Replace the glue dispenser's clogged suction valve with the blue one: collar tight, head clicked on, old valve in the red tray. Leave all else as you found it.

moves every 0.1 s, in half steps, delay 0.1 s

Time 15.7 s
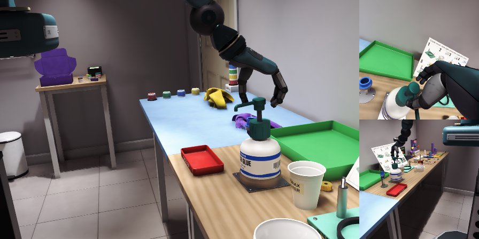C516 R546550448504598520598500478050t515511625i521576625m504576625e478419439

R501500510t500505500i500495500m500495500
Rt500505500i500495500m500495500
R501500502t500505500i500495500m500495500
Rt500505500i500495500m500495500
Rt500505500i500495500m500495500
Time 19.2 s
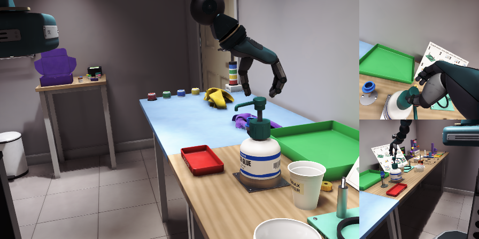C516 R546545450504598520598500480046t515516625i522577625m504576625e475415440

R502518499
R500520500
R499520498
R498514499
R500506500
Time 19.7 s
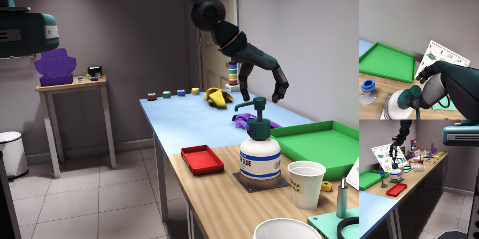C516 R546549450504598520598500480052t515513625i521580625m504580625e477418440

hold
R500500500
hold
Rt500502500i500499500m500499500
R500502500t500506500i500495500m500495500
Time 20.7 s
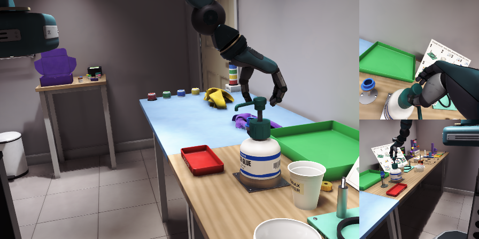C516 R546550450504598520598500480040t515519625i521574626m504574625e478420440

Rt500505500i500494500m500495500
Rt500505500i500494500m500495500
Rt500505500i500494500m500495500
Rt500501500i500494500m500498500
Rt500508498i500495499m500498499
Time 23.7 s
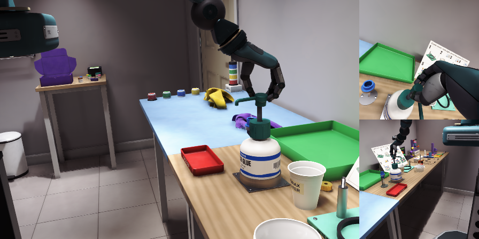C516 R546547450504598520598500480021t516528624i521562625m503566625e477417440

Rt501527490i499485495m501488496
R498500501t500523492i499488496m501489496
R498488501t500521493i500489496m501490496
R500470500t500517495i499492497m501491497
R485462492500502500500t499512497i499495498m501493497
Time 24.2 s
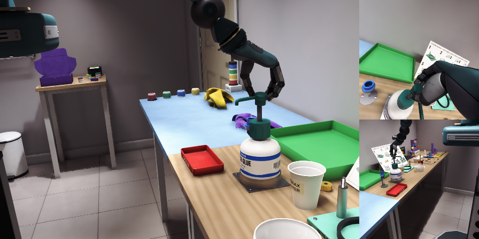C516 R546546450504598520598500480021t515528624i522562625m504567625e476417440

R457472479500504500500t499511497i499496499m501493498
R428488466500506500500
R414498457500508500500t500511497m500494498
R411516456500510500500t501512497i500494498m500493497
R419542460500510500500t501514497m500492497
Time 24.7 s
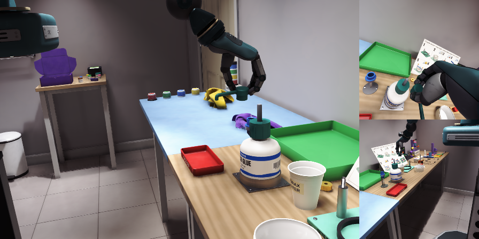C516 R532541443505598520597500475023t514527624i521562625m504567626e470409437

R440570471t501515496i500493498
R467592484501504502500
R488604493
R497606497
R499606496
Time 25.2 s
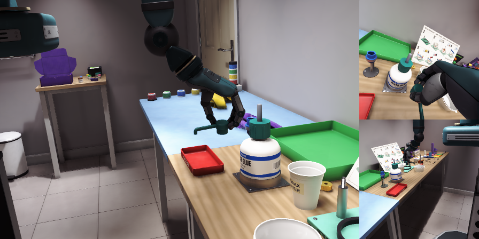C516 R521562438506598520596500471022t514527624i522562625m504567625e479421433

R499606498
R499604498
R499600498
R499586498
R499564498
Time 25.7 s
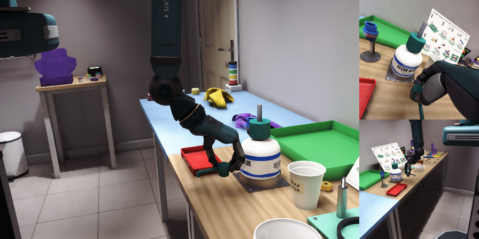C516 R521589438505598519596501471022t514528624i522562625m504567625e490447433

R500544500
R500532500
R499522498
R499510498
hold
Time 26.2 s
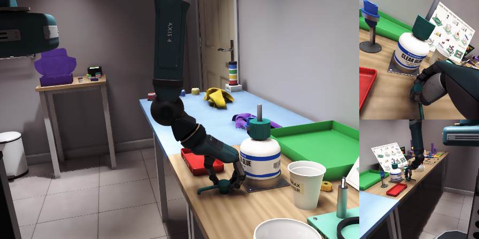C516 R521598438506598519596500471022t515527624i522562625m504567625e491459433

hold
Rt501511497i499495498m501494498
R500500500t500504499i500498499m500498499
R500498500t500499500i500501500m500501500
R500492500500500500500t500497500i500503500m500503500
R500468500t500495500i500505500m500505500
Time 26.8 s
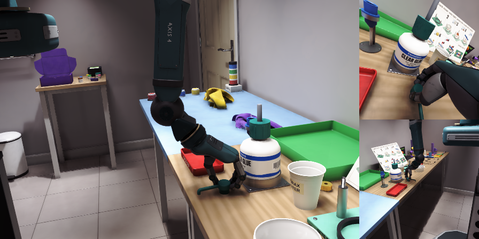C516 R521598438506598519596500471024t515526624i522562625m504567625e491459433

R500440500t500484500i500520501m500517500
R502414499504506501500t500481500i500523501m500518500
R506404498511514503500t500486500
R512408499516522506500
R515420500521528509500
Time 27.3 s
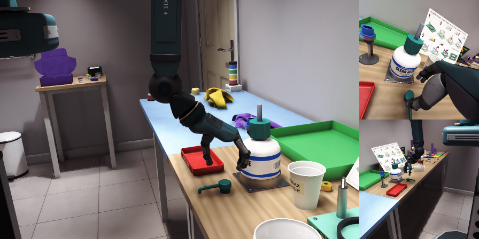C516 R521582438506597522594502467063t515508625i522585626m504586625e489443433

R515428500523530508500
R515428500521532509500i499500500
R514428498521532509500
R516428500521532507500
R527430501521530507500
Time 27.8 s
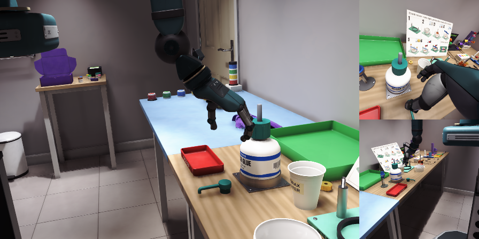C516 R525562438508592539582516445066t515506624i521587626m504587625e481424432

R543438505519526507500
R569466510512516505500
R587498516
R574530521501496502500
R549546526500494500500
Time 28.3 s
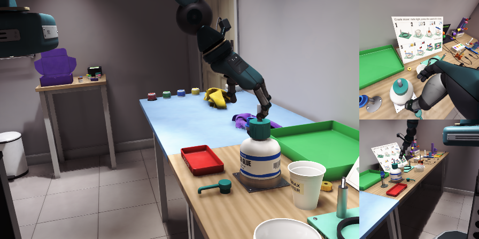C516 R539551441512587548570528434066t515506624i521587626m504587625e477417434

R522554527499494498500
R509556526499494498500
R505554526
R504550524500496500500
R502530514
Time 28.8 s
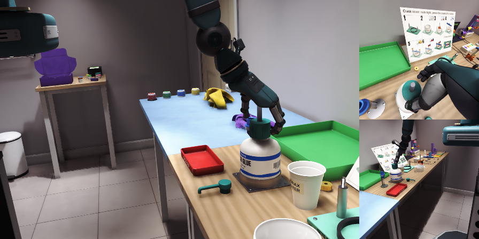C516 R546564447509587549573528437066t515506624i521587626m504587625e484430437

R499512504
hold
hold
hold
hold
R500498500
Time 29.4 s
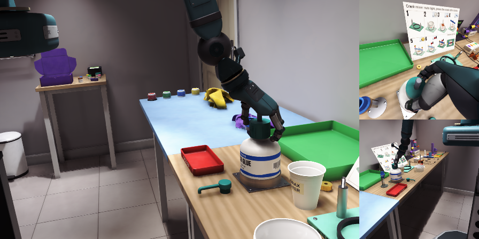C516 R546568449508587549573528438066t515506624i521587626m504587625e486434438

R500496500
hold
R500498500
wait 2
R500498500t500512500i500489500m500488500
hold
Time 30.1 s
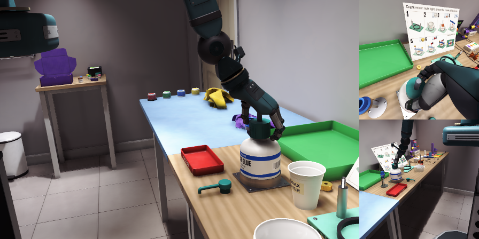C516 R546567449508587549573528438066t515507624i521587626m504587625e485433438

Rt500511500i500489500m500488500
R502500499t500502500i500500499m500501500
R502502499t501518497i500492498m501496498
R502502499498498501500t503535491i500482496m501491497
R502500501493486504500t504543486i499476494m501487496
R507498502486476510500m500488497
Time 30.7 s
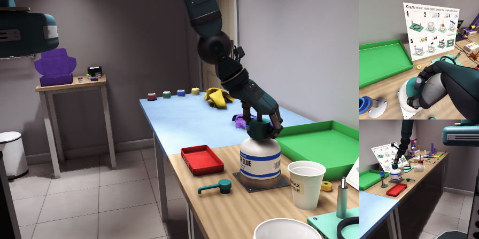C516 R546568449508587548574528438047t515515624i521576625m504577624e485433438

R509498504483468513500t503544484i499473492m500484496
R507498504483466513500
R508498506484464511500t500545484m501486497
R508496508484464511500t498545484i499474493
R508496512484464509500t496544485i499476494m501489497
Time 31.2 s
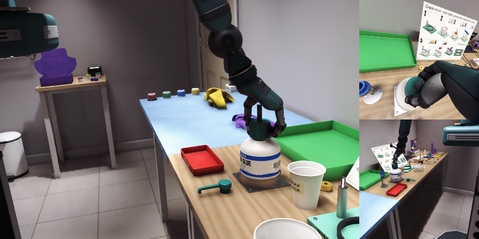C516 R546568449490593536585527455045t521514625i521574624m504574625e485433438

R508498512486462508500t495540487i499479495m501491497
R506498513485462506500t494536490i500482496m501493498
R506498513485462506500t492532492i500483497m501494498
R506500513485462506500t492530493i500485498m501495499
R506500513485460506500t493528494i500486498
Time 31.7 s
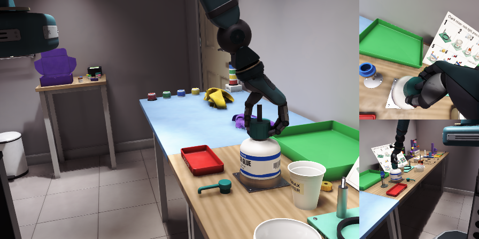C516 R546567449477596517594526480045t519514625i521575624m504574625e486434440

R503500512485460504500t496527494
R502502508486462504500t500529493i499485497m500493498
R502502508486462502500t503534491i499482496m500491497
R502500506486462502500t505541487i499477494m500489496
R502500506486460502500t506544485i499474493m500487496
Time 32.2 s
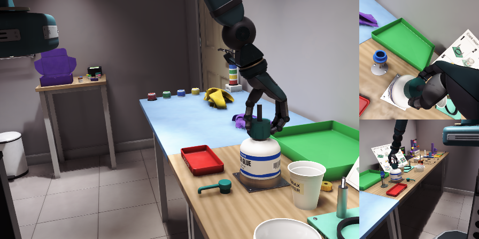C516 R546567450474597497596526508045t512515624i522575625m505575625e486435442

R502502506485460500500t506545485
R500502506485462500500t507544485
R499500504485464500500t507542486i498476493m500488496
R501502502490476501500t508538489i498478495m500490497
R502502501t508535490i498480496m501491497
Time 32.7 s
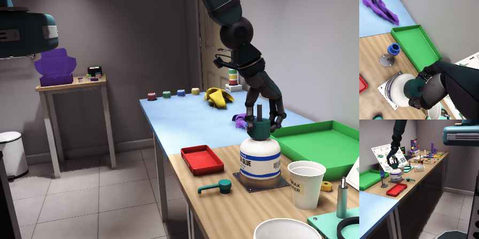C516 R546567451481596478590526536044t511515624i522575625m504574625e485434444

R502500501t507533491i499482496m501493497
Rt507531493i499483497m501493498
R502500499499500504500t505524496i500488498m501495499
R505500495504512501500t502509500i500496500m500498500
R507500488510524497500t500499500i500501500m500501500
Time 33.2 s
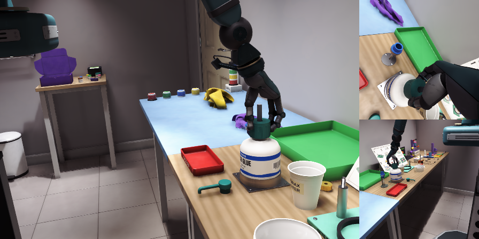C516 R546567451483596476589526539046t512514624i521575625m504574625e485434444

R509498481513532494500t500498500i500504500m500503500
R511498478515534494500t500497499i500506500m500506500
R509496479514534492500t502489499i500515500m500515500
R507498479516534491500t503490500i500511501
R505498480516534491500t504493500
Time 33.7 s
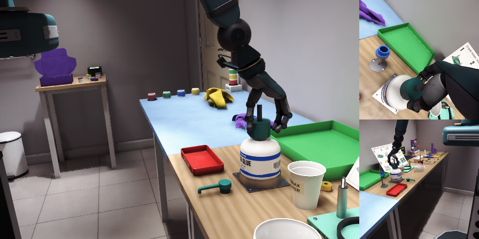C516 R548567448484598491597518517059t512508624i521582625m503581626e485434441

R507498481515532494500t502500500
R521500484512526499500t501503500
R536502486509520504500m501500500
R541504489505514509500
R542502493503506510500t502506501
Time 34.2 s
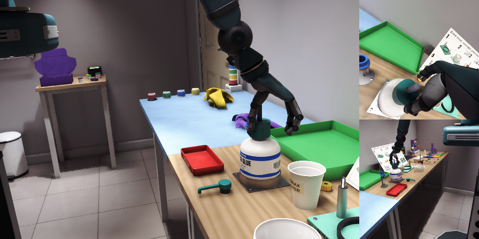C516 R552567445486599507599515493075t513499624i521589626m504590625e486435438

R538502504499498511500t507507501
R535502515496492509500t510508502
R528502527494484508500t513508502
R518502536493478506500t516505502
R505502542490474503500t518500501
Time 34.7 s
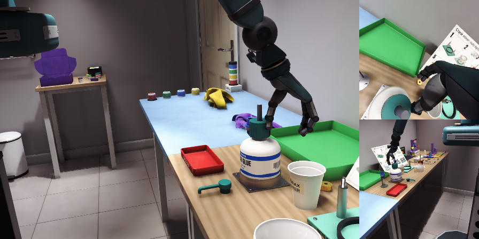C516 R561567446477597505597523496067t505508624i521589626m504590625e488441439

R495504543492472500500t518496501
R485504537491472498500t513491500
R478500535493474496500t506490499
R472498528494476493500t501489499
R466496522495482491500t498488499
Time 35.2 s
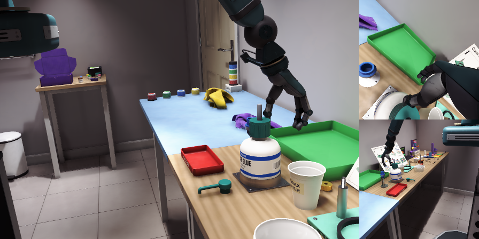C516 R560567456478597492596523518063t525512625i521589626m504590625e488442445

R463496510497490490500t496489499
R466494497501498489500t495490499
R471494483503506489500t493492499
R475494476506514490500t491495500
R483496467509522494500t489497500
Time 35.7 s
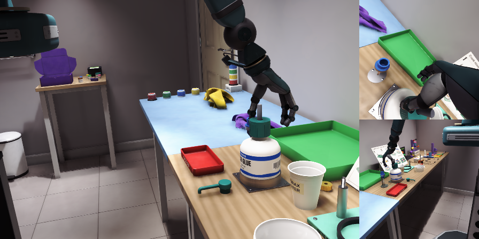C516 R553566457487599490596515523074t526501624i521589626m504590625e486436446

R491496461512528497500t488501500
R501498458513530501500t488504500
R509498458511530503500t490507500
R521500463510526506500t492508500
R527502470508520508500t496509500
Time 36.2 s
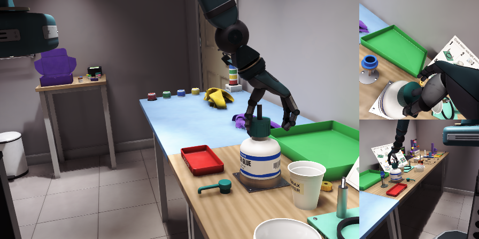C516 R551566448488599503599512500078t513496624i521589626m504590625e485434440

R533504483505512511500t500509500
R535502492501506512500t504509501
R535502505499496511500t507508501
R529502517496488509500t510506502
R522500529493480506500t512504501
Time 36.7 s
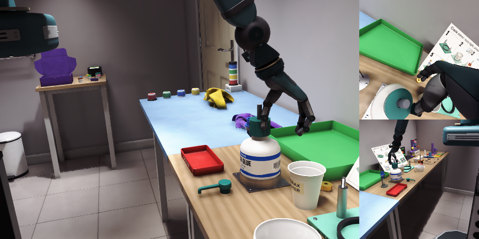C516 R558566444480598508597521492069t505505623i521589626m504590625e487439438

R516500537493476504500t514501501
R505502542490472503500t515497501
R495502543490472501500t514493501
R484502540491472498500t510490501
R475500536493474496500t506489500
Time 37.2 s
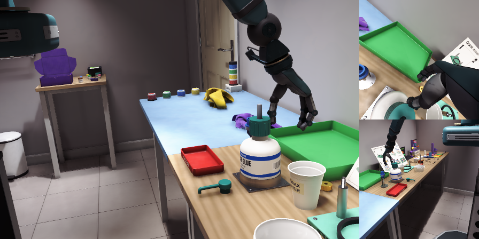C516 R562566453476597496596524511061t517514624i521589626m504590625e488442443

R468498527494478493500t502488500
R464498518495484491500t498487499
R464496506499492488500t495488499
R466496497501498489500t493489499
R478496494t492492499
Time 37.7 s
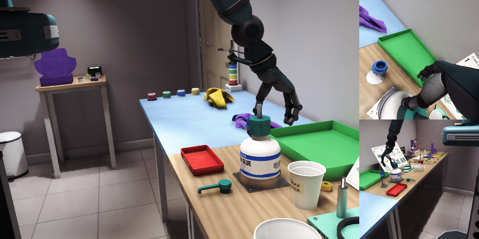C516 R556566459484598489595518524070t525505624i521589626m504590625e486437446

Rt490494499
Rt489498499
R501498502t488501500
Rt488503500
Rt488505500
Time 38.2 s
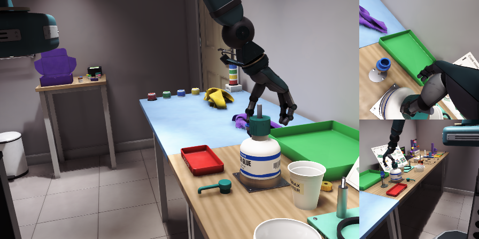C516 R553566458486599490596516524078t520496624i521589626m504590625e485435446

Rt488507500
Rt487508500
R501496496501502498500t486509499
R493494483505510495500t486511499
R490494472509518494500t485511499
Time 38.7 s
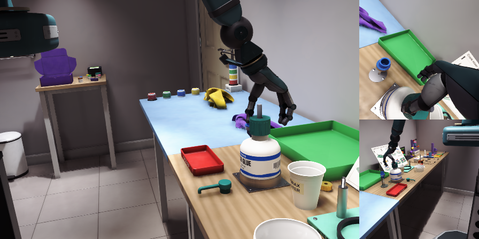C516 R552565457487599491597515521076t519498624i521589626m504590625e485435446

R495494466511522495500t484511499
R505496464512526497500t485512499
R515496463511526501500t490513499
R520498468509526504500t497513500
R523500471508522506500t503510501
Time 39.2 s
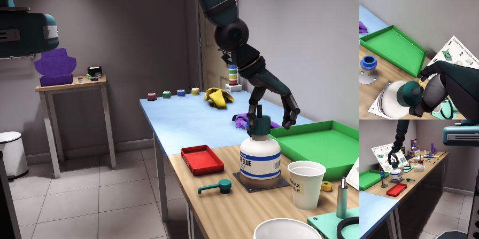C516 R551565447488599503599512500070t502505623i521589626m504590625e485433440

R525502479507518509500t507507501
R529502486503510512500t509505502
R530502496501502510500t511503502
R531502506498496509500t511501502
R525504516496490509500t510499501
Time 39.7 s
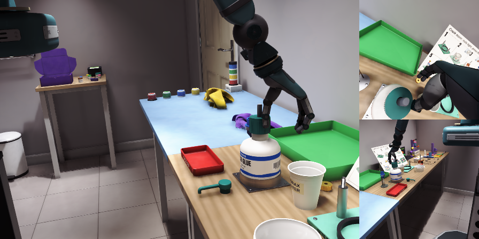C516 R558565444481598508598519491063t508512624i521589626m504590625e487436437

R521504525494482508500t510496500
R526502526493482504500t511494500
R536502517494486502500t509491500
R532500520499496498500t505491500
R515496533506506490500t497496500
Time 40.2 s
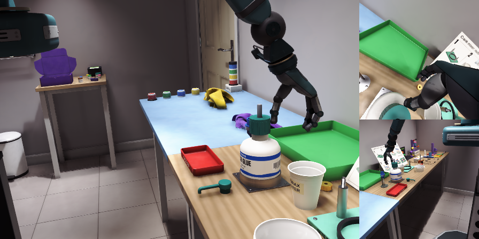C516 R565566449476597501597524502068t520507625i521589626m504590625e489443440

R491494544512514484500t495498500
R470492543514518482500
R453492534516520483500
R443496518517522485500
R438496500519524485500
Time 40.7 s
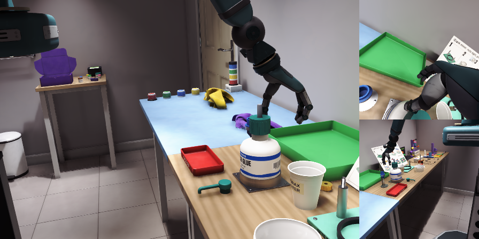C516 R560564458490598515599512490071t516504625i521589626m504590625e487438444

R435496482519528485500
R445496474519528485500
R464498473519528485500
R480500479521526484500
R488502485521526484500
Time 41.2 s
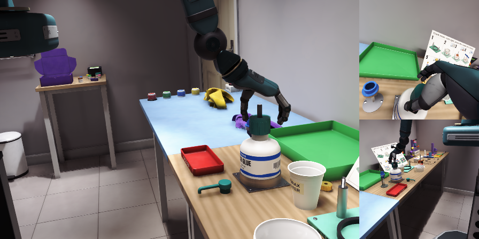C516 R548563454510595531595501467071t516504625i521589626m504590625e484431442

R490504486521524484500
R492504486521524484500
R492506486522522484500
R491506488522522484500
R491506490522520484500
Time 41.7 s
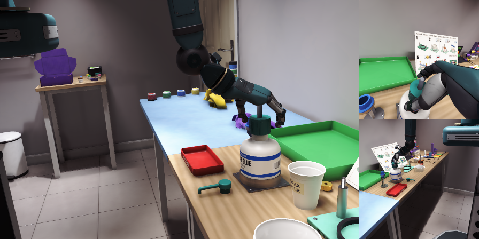C516 R546564451531584544585496448071t516504625i521589626m504590625e486435440

R491506490524520483500
R494508491524520483500
R494510493524518483500
R496508495524516483500
R497506497523514485500
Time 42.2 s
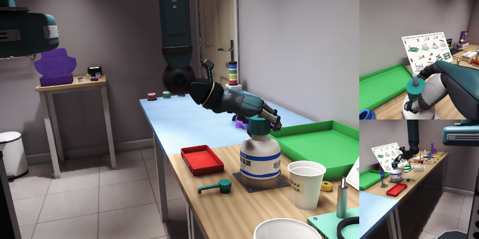C516 R545565450550568554575497434071t516504625i521589626m504590625e489443439

R497506497520510488500
R499504498512506492500
hold
hold
R499500498500500500500
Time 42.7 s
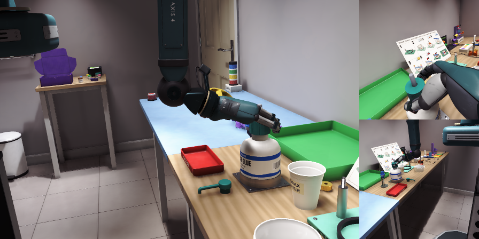C516 R545565449558557557570500429071t516504625i521589626m504590625e490449438

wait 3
Rt500511500i500490500m500488500
R498498501
R498500501t500511500i500490500m500488500
Rt500510500i500489500
R500502500t499497500i500494500m500495500
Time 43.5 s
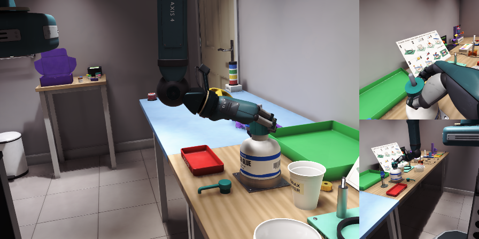C516 R545565449558557557570500429049t516514625i521579626m504577626e490449438

Rt499498500i500497500m500499500
Rt500507499i500495499m500497499
Rt501517497i500490497m500495498
Rt501522496i499486497m500493498
hold
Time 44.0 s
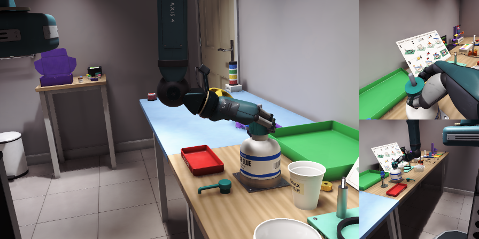C516 R545565449558557557570500429045t516515624i521574625m504575625e490450438

Rt501521496i499485497m500491498
R500498500
R500494500
R500490500
R500482500
